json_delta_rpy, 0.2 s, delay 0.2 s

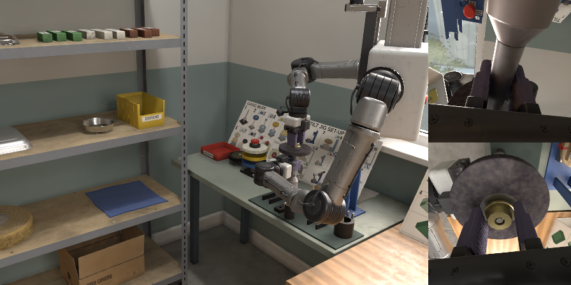R 329 -29 330, 0 1 -100, -38 -93 -1, 36. L 327 -32 238, -43 -90 0, 90 -43 -1, 24. Base. Camera -45 1590 888, 38 -86 -33, -91 -41 2

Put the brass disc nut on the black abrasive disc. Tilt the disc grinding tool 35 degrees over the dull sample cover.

{"right": {"position": {"x": 0.8, "y": -0.3, "z": 0.8}, "rotation": {"roll": 0.0, "pitch": -0.4, "yaw": 23.4}}, "left": {"grip": 0.00}}
